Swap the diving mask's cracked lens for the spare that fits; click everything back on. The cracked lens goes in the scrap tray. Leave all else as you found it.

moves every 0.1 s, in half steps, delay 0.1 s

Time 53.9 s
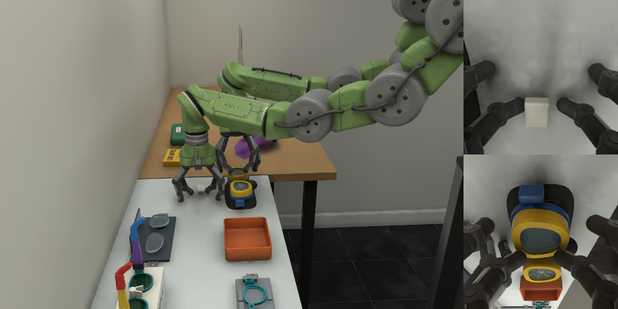C524 R502627516503590457600500507082t518451647i518549647m482520647r482478647e576574531 L476638500500600500400500493082t518550646i518452647m482476643r482530647e542571461

Li500499500m500491502r500525500
Rm500502499r500502499 Lm500496502r500525499
Rm500503498r500502498 Lr500525497
Rm500503498r500502498 Lr500525494
Lr500520495
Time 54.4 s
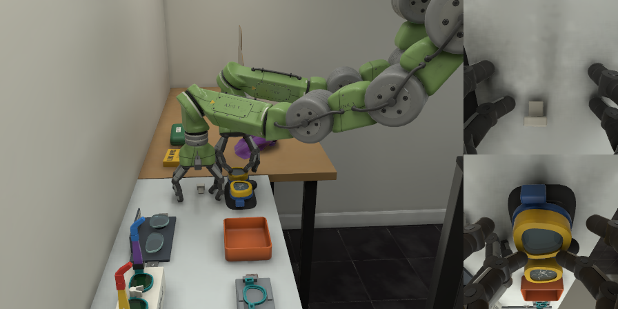C524 R502627516502590457600501507082t518451647i518549647m482523645r482479645e576575531 L476638500500600500400500493084t518550646i518450646m482468646r482565645e542571461

Rm500499501r500501501 Lr500510498
Rm500497503r500500503 Li500502500r500503501
Lr500502501
L502498499t500497500i500503500m500491501r500488503
L499476498t500496500i500506500r500482503
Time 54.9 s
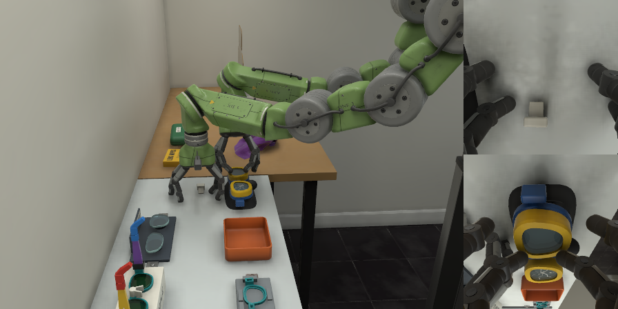C524 R502627516502590457600501506082t518451647i518549647m482522646r482479647e577575531 L476638500500600500400500493081t518549646i518452646m482466646r482574644e542571461

L499450498r500483502
Rm500499500r500499500 L505428496i500505500r500486501
Rm500498500r500498499 L515418496i500504500r500487500
Rm500497500 L540430489r500487500
Rm500496501r500497500 L566454482t500498500r500488500e547520481
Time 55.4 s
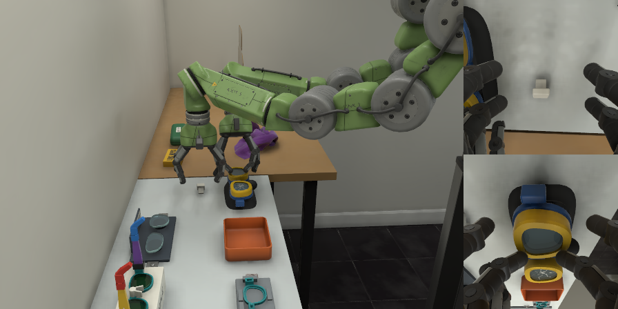C524 R502627516503590457600500507082t518451647i518549647m482522646r482479646e576575531 L480621499499600500400499493071t518546646i518459646m482459647r482549646e546569459

Rr500498501 L589480475t500496500r500495500
Rm500496502r500499502 L598500473t500496500r500496500
L587524476t500493500i500510499m500510499r500490499
L566542482t500499500i500500501m500500501r500498500
L537552490i500498500m500498500
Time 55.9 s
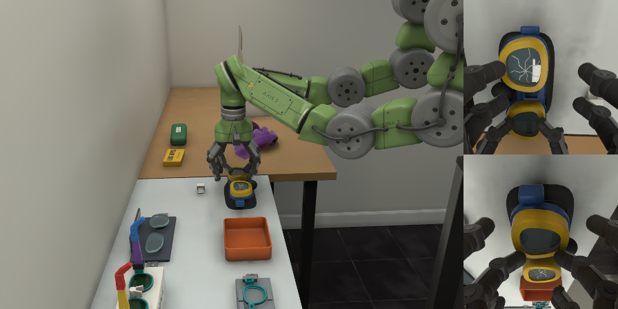C524 R502627516503590457600500507082t518451647i518549647m482520647r482477647e576575531 L502622493499600500400499493059t518539646i518464646m482464646r482538646e564578450

L513548496
L501530498
L499512498i500499500
hold
hold
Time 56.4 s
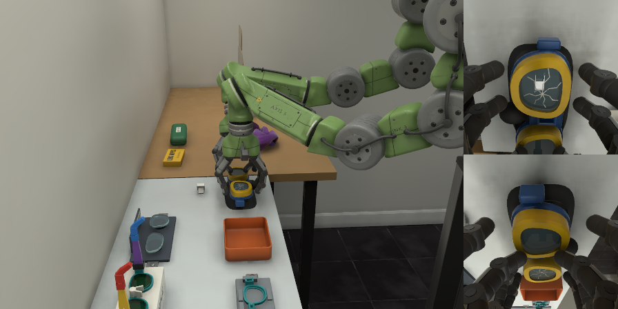C524 R502627516503590457600500507082t518451647i518549647m482520647r482478647e576574531 L504629492500600500400500493066t518541646i518459646m482459646r482541646e566581449

Lt500497500i500503500m500503500r500497500
L500500500t500492500i500509500m500508500r500492500
Lt500488500i500512500m500512500r500488500
Lt500488500i500512500m500512500r500488500
Lt500496499i500506499m500506499r500494499
Lt500481494i500527491m500527491r500471490
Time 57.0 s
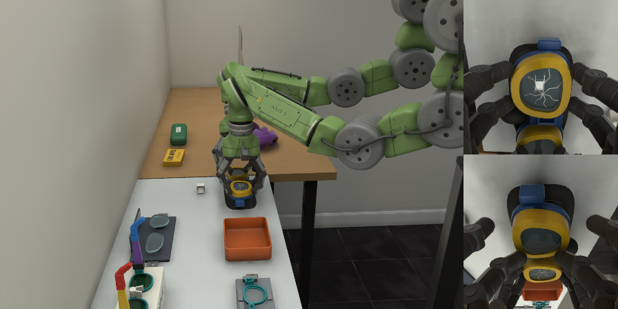C524 R502627516503590457600500507082t518451647i518549647m482521647r482478647e576574531 L504629492500600500400500493047t518532647i518469647m482468647r482533647e565581449

Lt500465485i500547475m500548475r500451475
Lt500458479i500555466m500555466r500443465
Li500553467
hold
Lt499460480
hold
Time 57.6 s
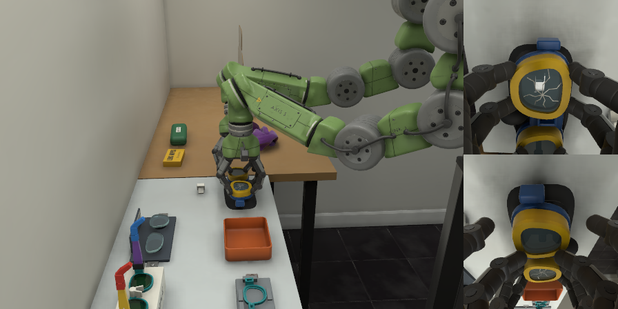C524 R502627516503590457600500507082t518451647i518549647m482521647r482478647e576574531 L504629492500600500400500494042t519529645i518472645m482471645r482531646e566581449

hold
R505524496 L500496500
R505532496 L500492500
R506538498m500501500r500501500 L500488500
R506542498 L500482500
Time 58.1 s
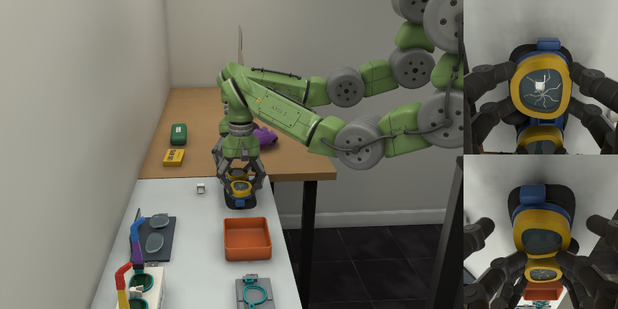C524 R501627516502590456600501507082t518451647i518549647m482522646r482479646e576575532 L504629492500600500400500494042t519529645i518471645m482470645r482531646e565581449

R508542498m500499501 L500480500
Rm500497502r500498502 L498486501
R508534500m500494503r500498503 L494484502
R508528500m500490503r500497504 L494482502
R506522498 L496478499
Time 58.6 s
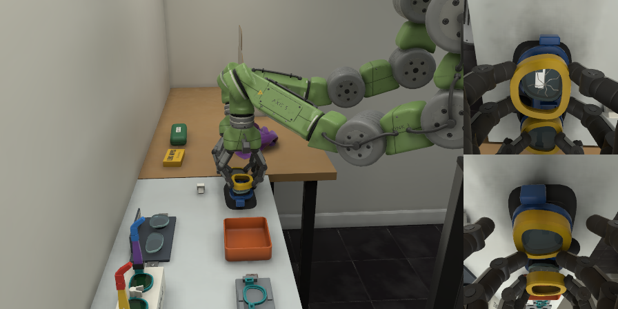C524 R502627516502590456600501507082t518451647i518549647m482522646r482479647e576575532 L504623492500600500400500493042t519529645i518471645m482470645r482531646e565579449

R506516498 L496478501
R505516496 L496486501
hold
Rm500503497r500502497 L499500498
Rm500507497r500501496
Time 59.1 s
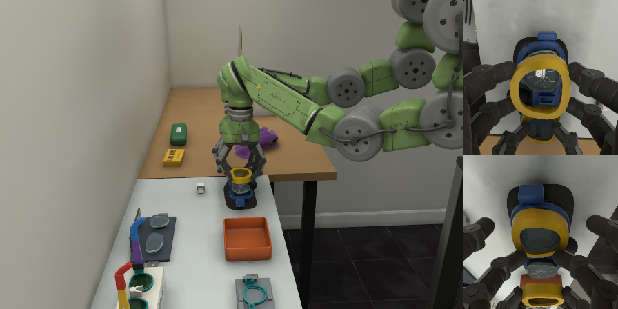C524 R502627516503590456600501507082t518451647i518549647m482520647r482478648e576575531 L504620493500600500400500493042t519529645i518471645m482470645r482531646e565577450

Rm500509497
Rr500502498
Rm500505502r500502501 L487500497
Rm500500504r500501504 L459498495
L429498491
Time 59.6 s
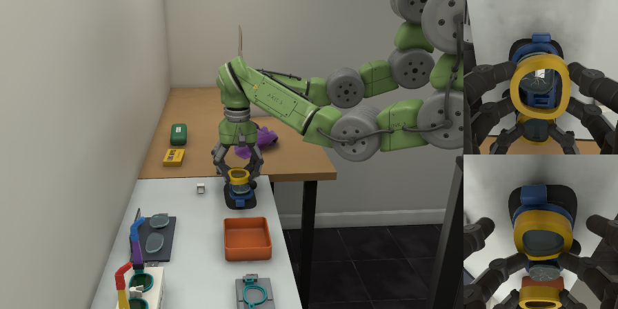C524 R501627516502590457600501507082t518451647i518549647m482523644r482479645e576575531 L500620492500600500400500493042t519529645i518471645m482470645r482531646e562576450

L407500486
L407512486
L420528489
Rm500498501r500499500 L446548492
Rm500497501r500498500 L472566495
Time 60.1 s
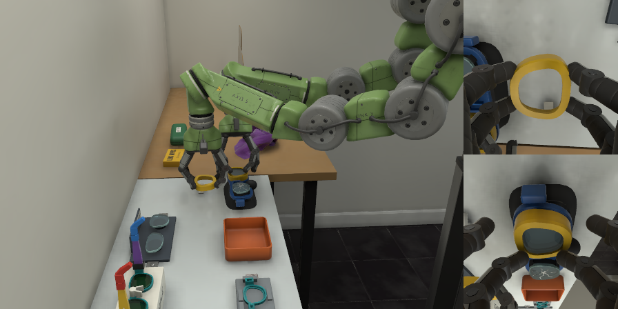C524 R501627516502590457600501507082t518451647i518549647m482523646r482480647e577575531 L478626489501600500400501493042t519529645i518471645m482470645r482531646e546572454

Rm500496502r500496500 L491570498
Rm500495502 L499556498
L501536498
Rm500498502r500500501
L498504501
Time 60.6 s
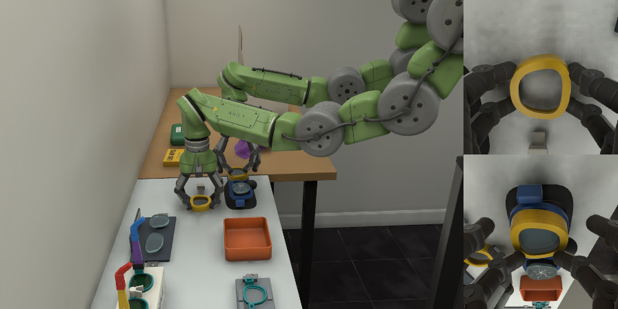C524 R502627516503590457600500507082t518451647i518549647m482519647r482477646e576575531 L477638489500600500400500493042t519529645i518471645m482470645r482531646e546576454

hold
hold
Rm500503499r500503500 Lt499479493i501531489m501532489r501467488
Rm500504498r500504499 Lt500501500i500501500m500501500r500499500
Rm500505498 Li500499500m500499500r500501500
Rr500504500 Lt500501500m500499500r500501500
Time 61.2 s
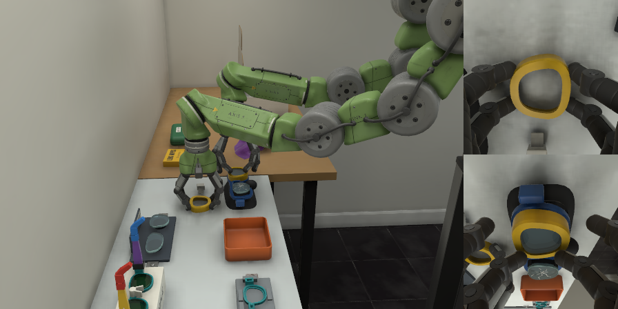C524 R501627516502590457600501507082t518451647i518549647m482522645r482479646e576575531 L477638489500600500400500493046t519531645i518470646m482469646r482532646e546576454

Rm500501501r500502501 Lt500501500i500499500m500499500r500501500
Rm500498504r500500503 Lt500502500i500499500m500499500r500502500
Lt500506500i500493500m500494500r500506500
Rm500497502r500498501 Lt499507500i500491500m500492500r500506500
Rm500497501r500497500 Lt499504501i500494501m500495501r500504501
